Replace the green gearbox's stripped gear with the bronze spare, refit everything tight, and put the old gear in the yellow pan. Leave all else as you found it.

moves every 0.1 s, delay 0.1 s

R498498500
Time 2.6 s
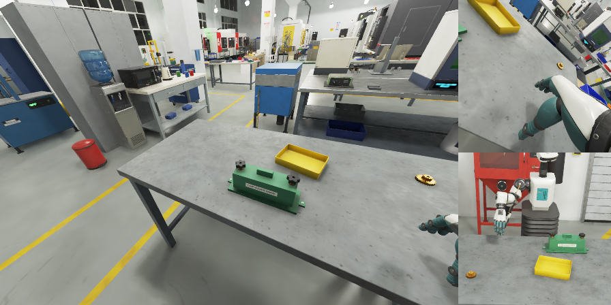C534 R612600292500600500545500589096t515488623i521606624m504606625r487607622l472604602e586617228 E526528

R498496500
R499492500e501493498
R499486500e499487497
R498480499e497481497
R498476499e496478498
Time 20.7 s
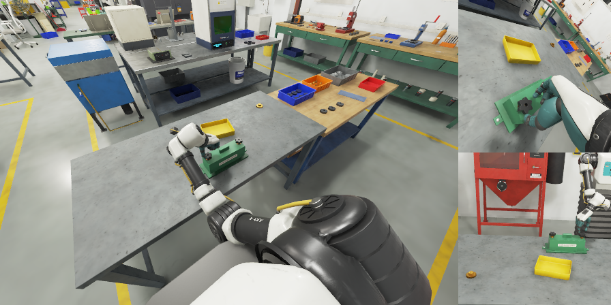C546 R474638383500600500542500591025t515518625i515573625m506544574r490540566l479539559e497618293 E464547

R500498498
Rl501500500
Rl501500500
hold
R500497498
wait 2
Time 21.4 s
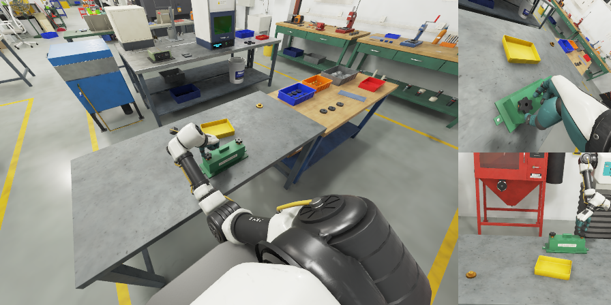C546 R474638382500600500542500591026t515519624i515575625m506544574r490540566l479539559e497618293 E464547

R499498498
hold
hold
R499501501
R498505502
R498510502
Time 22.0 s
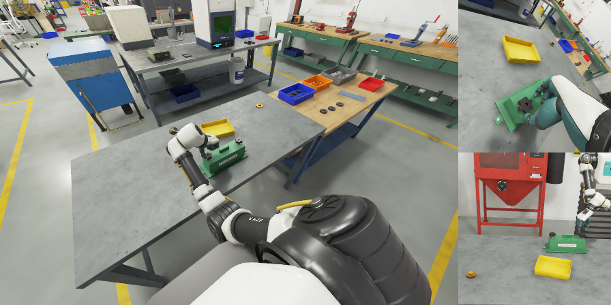C546 R473638383500600500542500591026t515519624i515575625m506544574r490540566l479539559e497618293 E464547

R498512500
R499512499
R500509499
hold
hold
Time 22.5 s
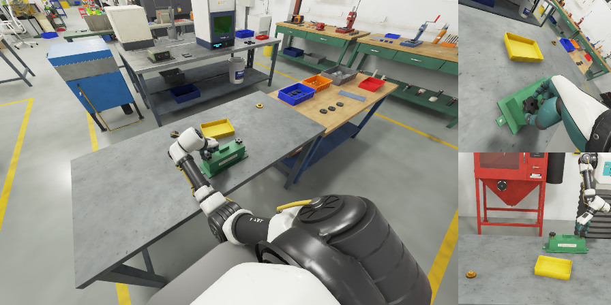C546 R473644383500600500542500591026t515519624i515575625m506544574r490540566l479539559e498619292 E464547

R500499498
hold
hold
Rt500505500i500496500
hold
R499498499t500505500i500496500
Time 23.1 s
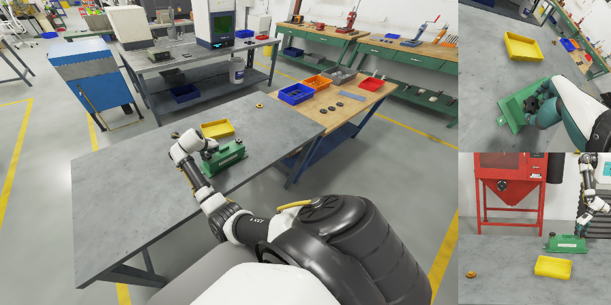C546 R473645383500600500542500591023t515521625i516574625m506544574r490540566l479539559e498619292 E464547

Rt499505500i499496500
Ri499496500
Rt499500500i500496500
Rt500505499
Rt501513496i501488497m500500498r500500497l500500498
Rt502522493i502481494m500500497
Rt501515496i501487496m500500497r500500497l501500497
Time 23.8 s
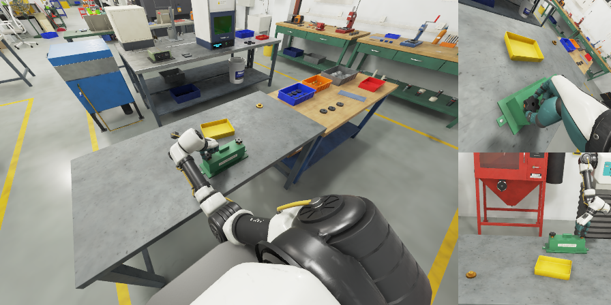C546 R473645383500600500542500591015t515526624i515569625m506543573r490540565l479539559e498619292 E464547

Ri502488497m500500497r500500497l501501497
Rm500500497r500500497
Rm500500497r500500497l500500498
Rm500500497r500500497l500500498
hold
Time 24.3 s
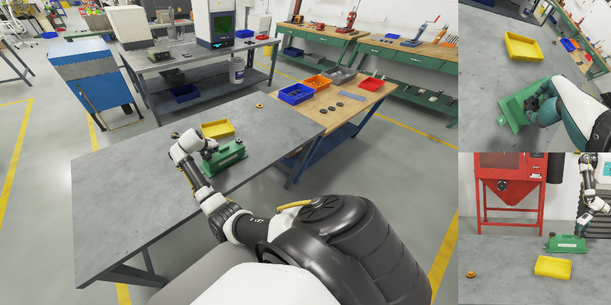C546 R473645383500600500542500591015t515526624i516568625m506544567r490540560l479540554e498619292 E464547

Rm500500497r500501497l500501498
hold
R500497499m500500497l500501498
Rm500501498r500501498
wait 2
R500497499501489500500m500501499r499502499l500501499
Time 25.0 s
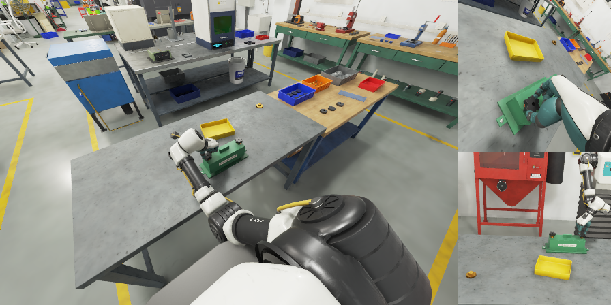C546 R473645383500600500542500591015t515526624i516568625m506545564r490542556l478541551e498619292 E464547

R500497499500476500500
R500497499500464500500t501515496i501487497l500501500
R500497499500458500500t501518495i502484495
R500497499501455501500t501515496i502487497
R500497499500454501500t501518495i503484496
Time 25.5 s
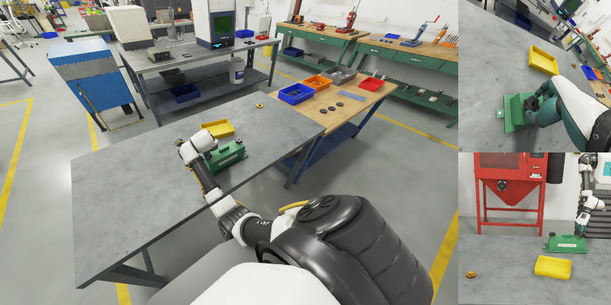C546 R473645383500600500486500599015t516526624i515568625m506545563r490543556l478542551e508623291 E464547

R500497499500453500500t501521493i503481494
R499497499500453500500t501524492i503478492
R499497498500453501500t501527491i503475491
R499497498500453501500t502529489i504473489
R500497498500453501500
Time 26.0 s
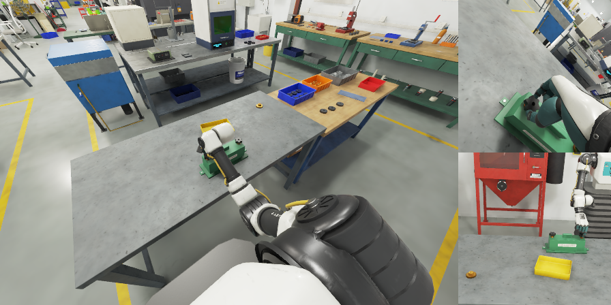C546 R473645383501600500419500559014t516527624i515567625m506545563r490543556l478542551e524622302 E464547

R500497498499454501500i505473490
R499496498499460501500
R499496498499467501500
R499496497500480501500
hold
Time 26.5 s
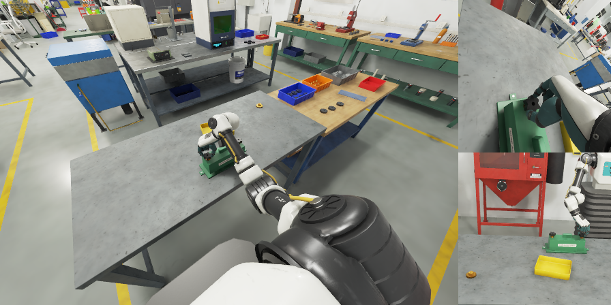C547 R473645383500600500400500501014t515528624i518568625m506545563r490543556l478542551e526613314 E464547

hold
Rt504531488i502471488
hold
Rt503516496i499483495
Rt504498501i493500500
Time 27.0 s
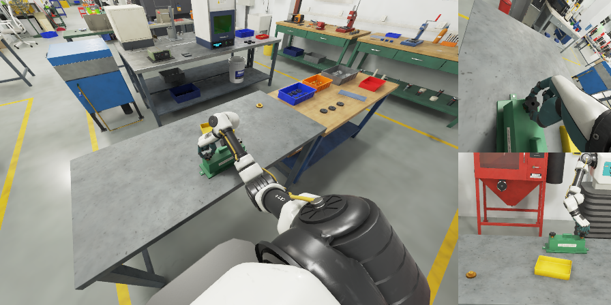C547 R473645383499600500400499500009t508531623i526564625m506545563r490543556l478542551e526613314 E464547

Rt506495501i493505500
Rt505494500i498506500
R500498499t505486500i498512500m500499503r500499502l500499501
Rt506484500i497515500m500499506r501497503l501498505
Rt505486500i497508500r500499505l500499503
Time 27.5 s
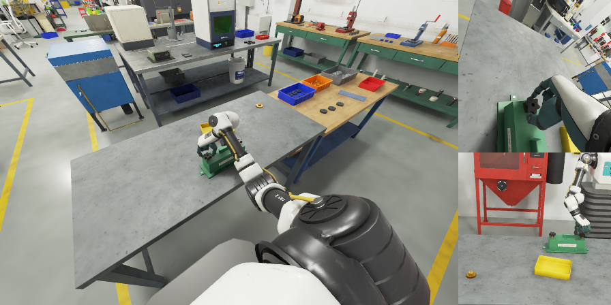C546 R472644383499600500400499500030t514516624i518578626m506544565r490542557l478541552e526613314 E464547

Rt501496500m500500506r500499503l501498505
Rt499502500i498498500m500500505r500501505l501499504
Ri499499500m500499505r500499505
Rr500499505
Rl500500502
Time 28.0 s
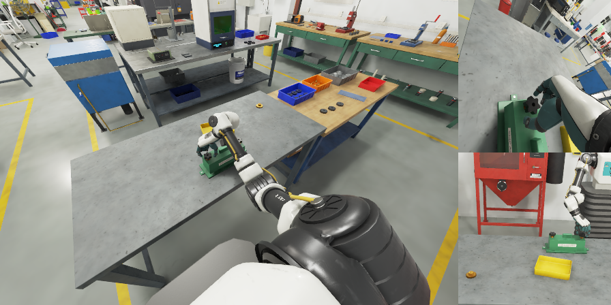C546 R473644383499600500400499500034t515513624i515580625m506543573r490540565l479539558e526613314 E464547

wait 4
R500499498
hold
hold
hold
R506497499500500499500
R513496498500501499500
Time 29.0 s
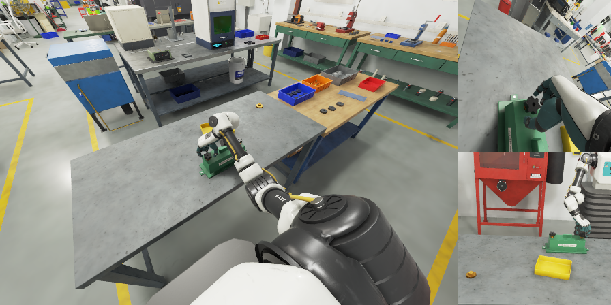C546 R473644383499600500400499500034t515513624i515580625m506543574r490540566l479539560e527613314 E464547

R513496491500508499500
R509497483500515500500
R508498479500519500500i500496500
R510498481500520500500i500495500
R512498487500520500500i501494500
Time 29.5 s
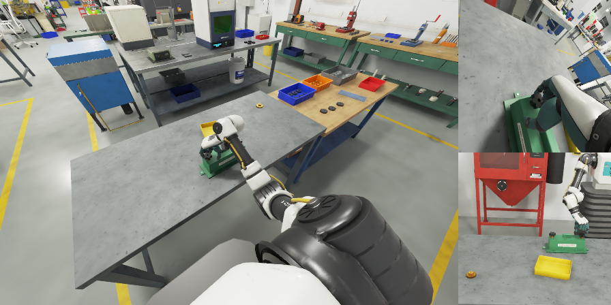C546 R478644377500600500402500520036t515513624i514585625m506543574r490540566l479539560e536620306 E464547

R513498493500520500500i501493500
R513499500500521500500i500492500
R512499506500521499500i499491499
R507499511500521499500i498495499
R502499513500520499500
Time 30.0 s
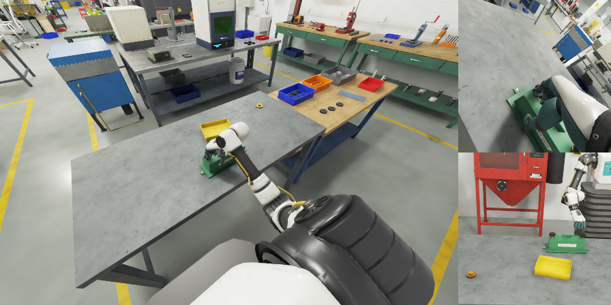C546 R483643377500600500414500552031t515513624i517576625m506543574r490540566l479539560e540623301 E464547

R496499512501518500500i498502500
R492499511501515500500i498504500
R488499508500509499500i498506501
R485498506i498507501
R482499501i499508501
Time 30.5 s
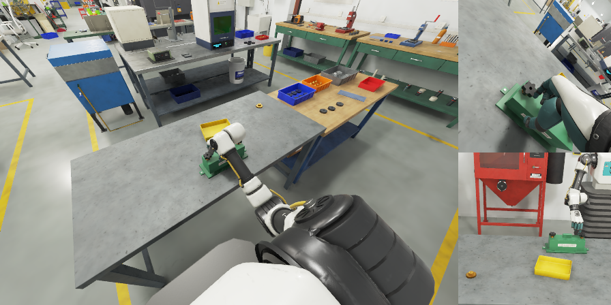C546 R481643382500600500430500571030t515513624i514574625m506543574r490540566l479539560e531623300 E464547

R480499496i500508500
R481499489i501506500
R485499485i502503500
R490498482
R496498481i502498500
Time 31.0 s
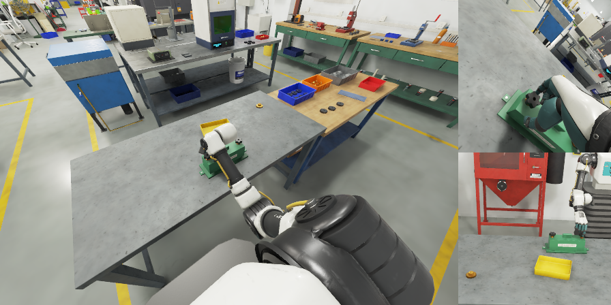C546 R474643379501600500430501571036t515513624i513585625m506543574r490540566l479539560e523625296 E464547

R502498482i502496500
R507499485i502495500
R511499489i502493500
R514499494i501492500
R516499500500500500500i500491500
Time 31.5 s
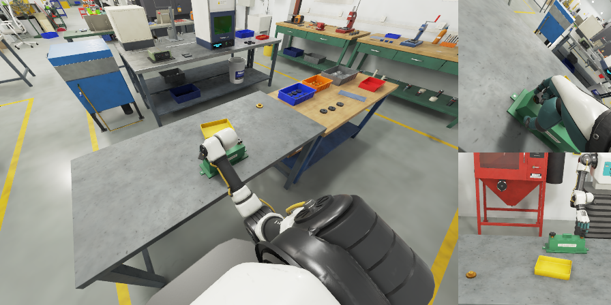C546 R476643373500600500429500571036t515513624i517586625m506543574r490540566l479539560e528627292 E464547

R517499505i499491500
R516499510i498494500
R512498514i498499500
R506498517i498502500
R500498517i497504500
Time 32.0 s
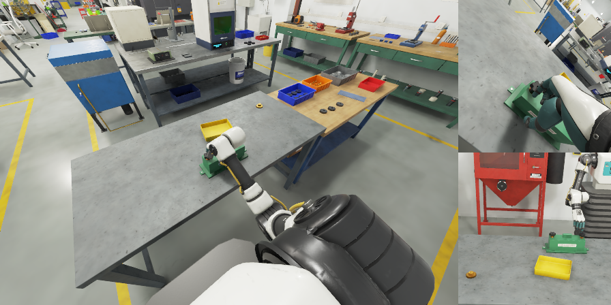C546 R483643377500600499429500570030t515513624i517574625m506543574r490540566l479539560e535625297 E464547

R494499514i497506500
R489499511i497507500
R485499506i498508500
R483498502i499509500
R481498495i500509500
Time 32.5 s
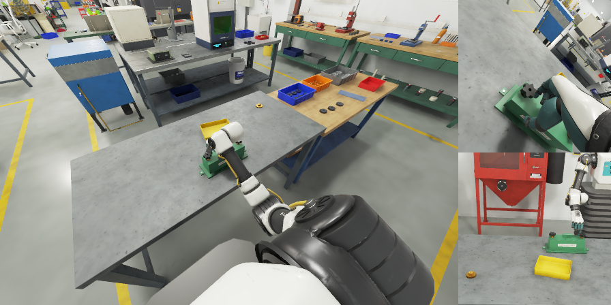C546 R480643382500600500430500571032t515513624i513577625m506543574r490540566l479539560e528623300 E464547

R482499490
R485499485i502503501
R490498483i502500501
R496498482i503498501
R501498483i502496500
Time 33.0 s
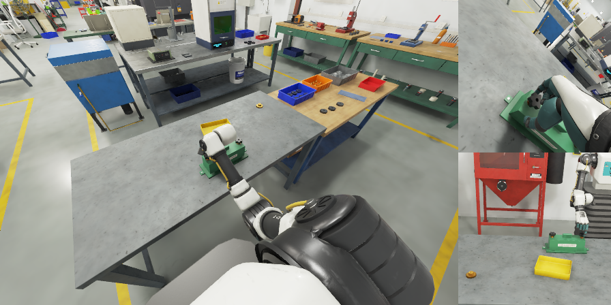C546 R474643378500600500430500571037t515513624i514587626m506543574r490540566l479539560e523625295 E464547

R507499485i502494500
R511499489i501492500
R515499494i500491500
R516498499i500491500
R517499505i499490499
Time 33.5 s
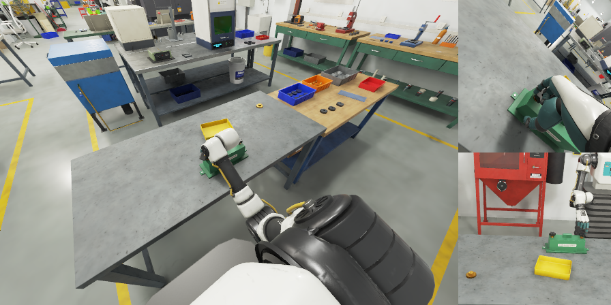C546 R478643373500600500429500570036t515513624i518584626m506543574r490540566l479539560e530627293 E464547

R516499510i499493499
R512498514i498498499
R507498516i498502500
R500498516i497504500
R494498515i497505501
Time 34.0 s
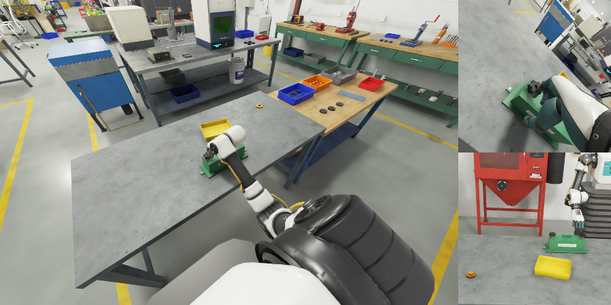C546 R483643378500600499429501570030t515513624i517573625m506543574r490540566l479539560e535624298 E464547

R489499512i497507501
R486499508i498508501
R483499502i499509500
R481499496i500508500
R481498490i501506500
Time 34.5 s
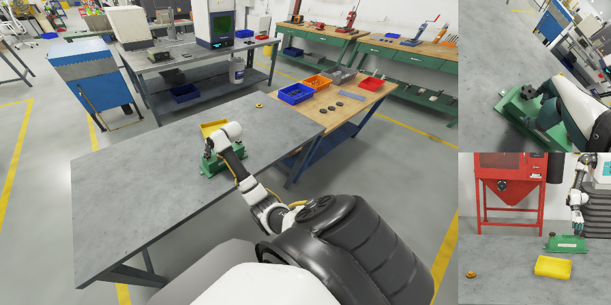C546 R478643382500600500430500571033t515513624i513580625m506543574r490540566l479539560e527623299 E464547

R484498486
R490498483i502500500
R496498482
R501498483i502496500
R506498485i502495500
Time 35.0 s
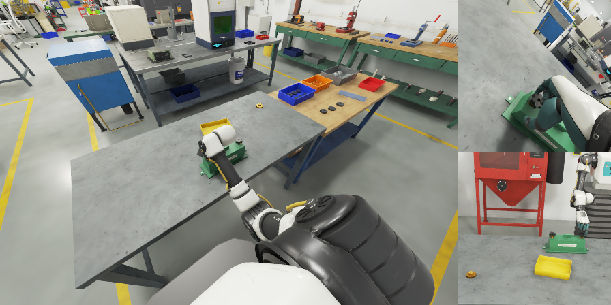C546 R474643376500600500430500571037t515513624i514586625m506543574r490540566l479539560e523626294 E464547

R510499489i502493500
R514499493i501492500
R516498499i500491500
R518499504i499490500
R517499510i499492500
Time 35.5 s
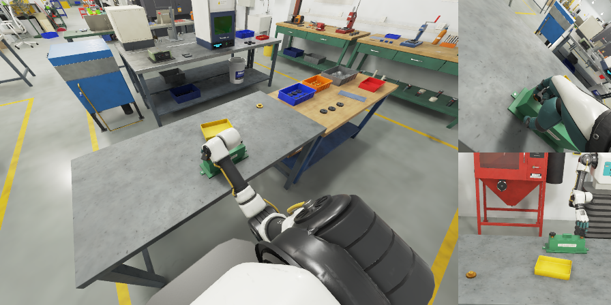C546 R479643373500600500429500570034t515513624i518580625m506543574r490540566l479539560e532626294 E464547

R513499514i498497500
R507499517i498501500
R501498517i497504500
R495498515i497506500
R490498512i497507500
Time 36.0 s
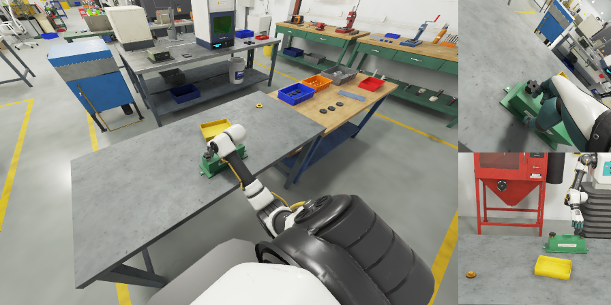C546 R483643380500600499429501571030t515513624i516573625m506543574r490540566l479539560e534624299 E464547

R485498507i498509500
R483499503i499510500
R481499496i500510500
R481499491i501506500
R486498487i501501500
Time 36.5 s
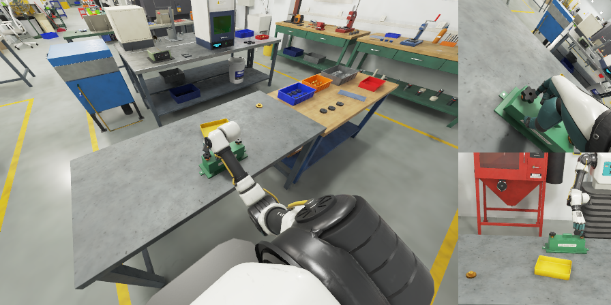C547 R476643381500600499429501571035t515513624i513584625m506543574r490540566l479539560e525624298 E464547

R491498486i501499501
R496498489i501497500
R499498495i501496500
hold
Ri500497500
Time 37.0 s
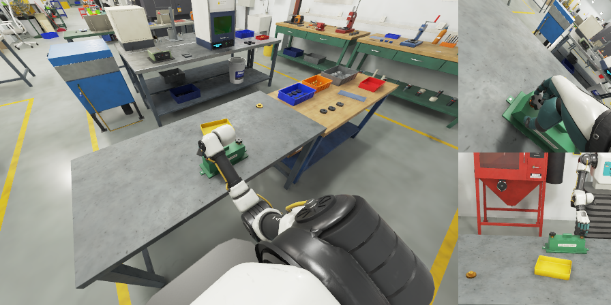C546 R473643378500600500429500571035t515513624i515583625m506543574r490540566l479539560e523625296 E464547

Ri500497500
hold
R499499499i500497500
R495499499i500496500
R490498501500502500500
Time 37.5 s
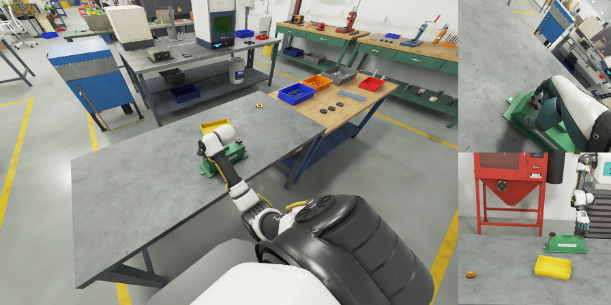C546 R473643378500600500429500571034t515513624i515581625m506543574r490540566l479539560e522625296 E464547

R491498507500510500500
R494498512501519500500i500501500
R502500512501524500500i500502500
R507501510501524500500
R507500505500516500500
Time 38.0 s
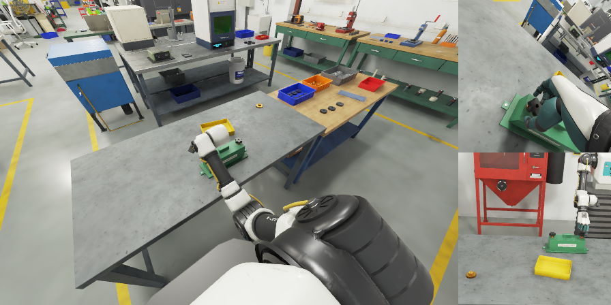C546 R472643382500600500449500586033t515513624i515579625m506543574r490540566l479539560e515624295 E464547

R503499501
hold
hold
hold
Rt500505500i500495500
hold
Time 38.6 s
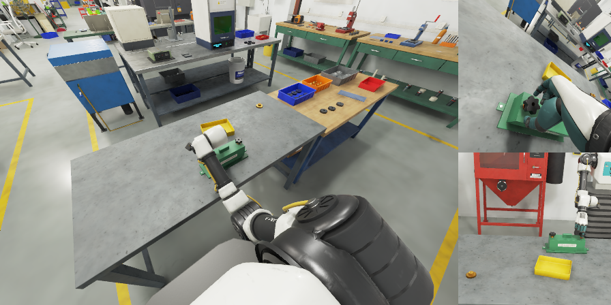C546 R473644384500600499458500591032t515514624i515579625m506543574r490540566l479539560e515624295 E464547

Ri500495500
Rt500504500i500495500
hold
Rt500503500i500495500
Rt500503500i500495500
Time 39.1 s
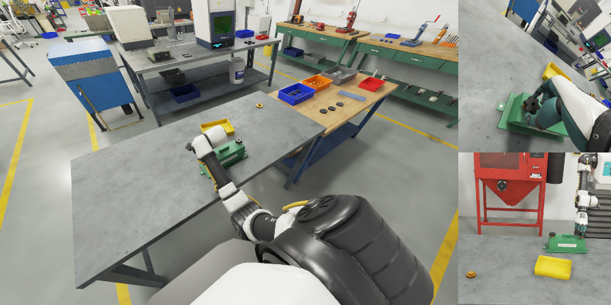C546 R473644384500600499458500591022t515520624i515572625m506543574r490540566l479539560e515624295 E464547

Rt500503500
Rt500503500i499500500
Rt500504500i500501500
hold
Rt500504500
Ri500495499
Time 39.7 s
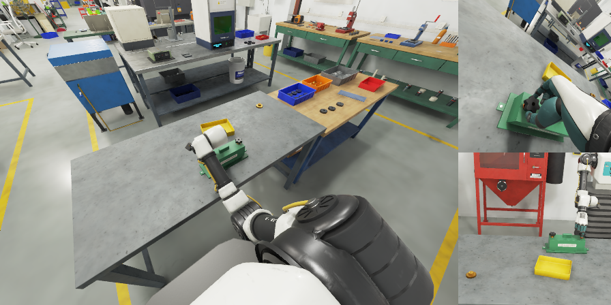C546 R473644384500600499458500591018t515524624i515571626m506543574r490540566l479539560e515624295 E464547

Rt501508498i501490498m500500497r500500497l500500498
Ri501490498l501500497
Rt500509498i501490498m500500497r500500497
Ri501491498m500500497r500500497l501501497
Rm500500497r500500497
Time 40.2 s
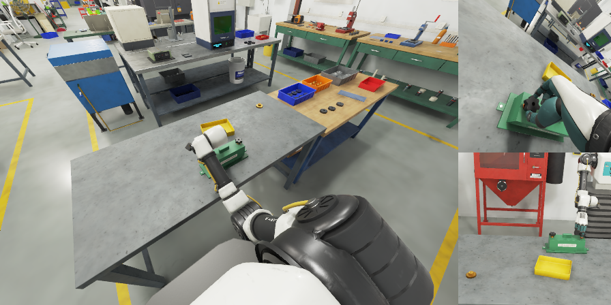C546 R473644384500600499458500591016t515525624i515569625m506543571r490540563l479539557e515624295 E464547

Rm500500497l500500498
Rm500500497r500500497l500500498
hold
R500498499500498500500t501508498m500500497r500501497l500501498
R500498499500491500500
R500498499501481500500
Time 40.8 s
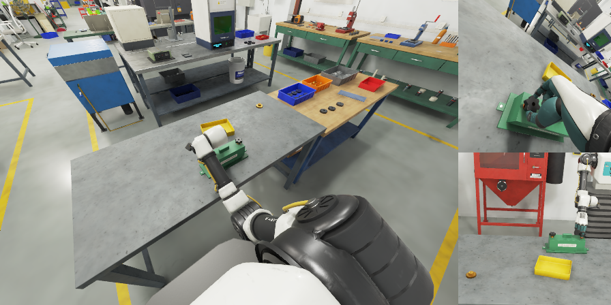C546 R473644384500600499456501590016t515525624i516568625m506543565r490540558l478540553e516624295 E464547

R500497499501471500500m500501498r500501498l500501498
R500496498500465500500t501510498i501491498
R500496499500463500500t501512498i501489498
R500496499500463501500t501514497i501487497m500501499r499502499
R499496499500466501500t502515496i502484496
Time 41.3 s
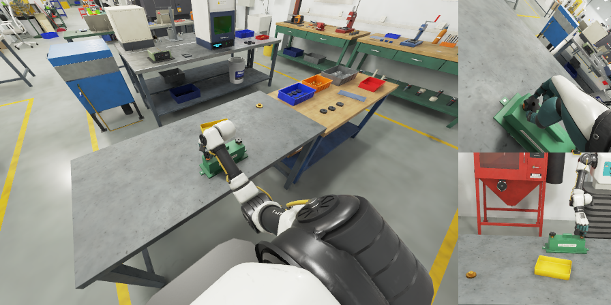C546 R473643384501600500417501556016t515526624i515569625m506544563r490541556l478542551e525620305 E464547

R500496498500473501500t501517495i502482495
R499497498500483501500t502518495i503481494
hold
R500498499t501512497i502487497
Rt501507498i501492498
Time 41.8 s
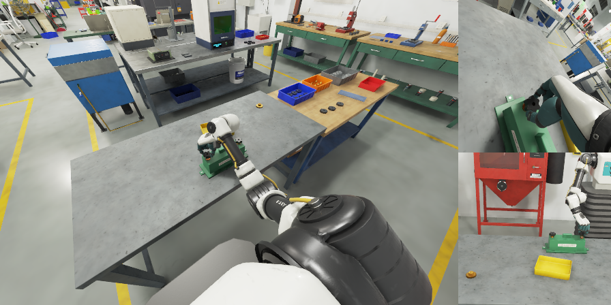C546 R472643383500600500403499526015t515526624i516568625m506545562r490543556l478542551e527617310 E464547

hold
R500495499
R499489498
R494487494
R487489488
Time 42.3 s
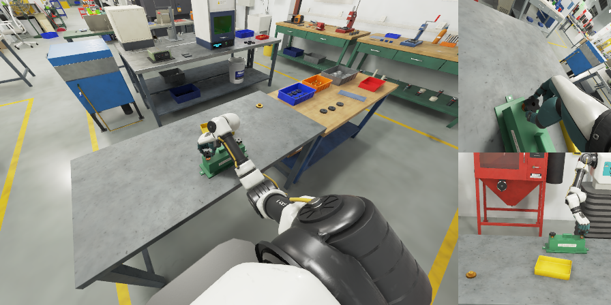C546 R472640383499600500403499526016t516525624i515568625m506545562r490543556l478542551e527616310 E464547

R477497481
R468507475
R464517472500500499500
R465525472
R473533477
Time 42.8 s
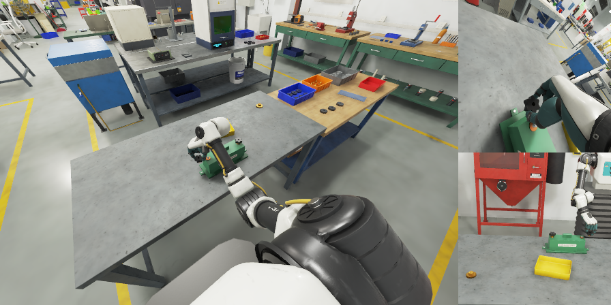C546 R459644373500600500403500526016t516525624i515568625m506545562r490543556l478542551e513621300 E464547

R483542485
R492544492
R498541496t500510498
R500532498t500512498i501489498
R499520499t500514497i501487497
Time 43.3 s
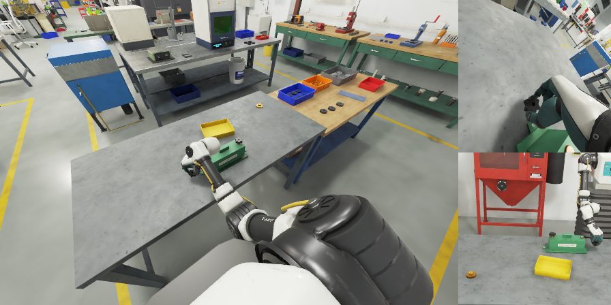C546 R453664368500600500403500526016t515525624i515568625m506545562r490543556l478542551e511623294 E464547

R499510499t501515496i502485496
Rt501509498i502491498
Rt501507498i502492498
Ri501492498
hold
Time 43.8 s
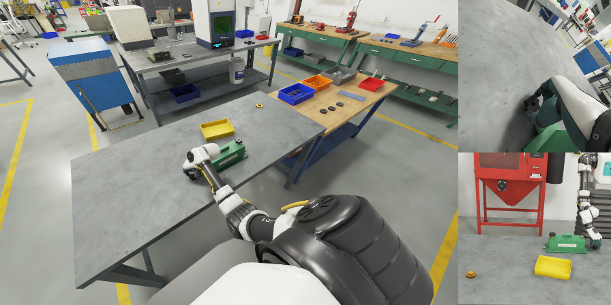C546 R453669369500600500403500526016t515526624i516568625m506545562r490543556l478542551e511623294 E464547

Rt500506499i500494499
Rt500502500i500498500
Rt500499500i501501500
Rt500497500i501503500
Rt500495500i501505500
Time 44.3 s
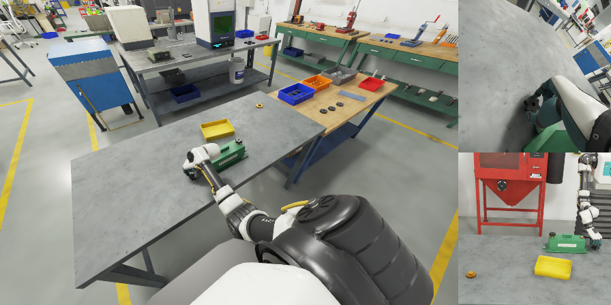C546 R453669369500600500403500526019t515524624i516569625m506545562r490543556l478542551e511623294 E464547

Rt500494500i499507500m500499505r500498504l500498504
Ri499505500m500498507r500499504l500499503
Rt500498500i499502500m500498508r500498507l501498506
Rm500500506l501500503
Rm500500505r500500504l500500503
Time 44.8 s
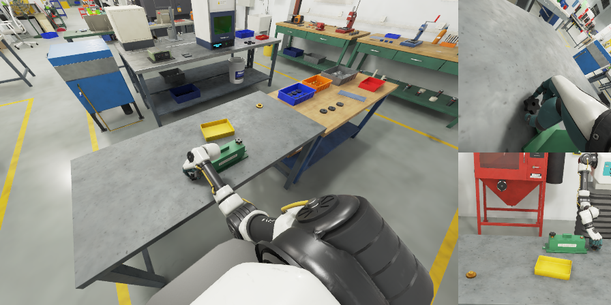C546 R453669369500600500403500526026t515518624i515576625m506543571r490541562l478540556e511623294 E464547

Rr500500502l500500502
Rm500500502r500500502
hold
Rr500500502l501500501
R500494499
R500487499
R500475499501505500500
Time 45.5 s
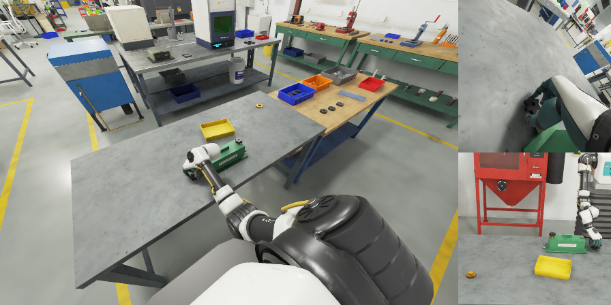C546 R453668369500600500403500526026t515518624i515575626m506543574r490541566l479540559e511623294 E464547

R500461498500515500500
R501452499500524500500l500499501
R504447502500528500500
R513453509500529500500
R526466518500529500500
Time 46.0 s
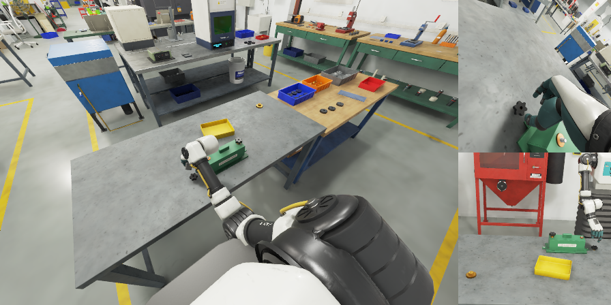C546 R454648370500600501417499555026t515518624i515575626m506543574r490541566l479539560e507624290 E464547

R538480527500530499500
R544490532500530499500
R546494533500531500500
R546495532500531500500
R546496532500531500500
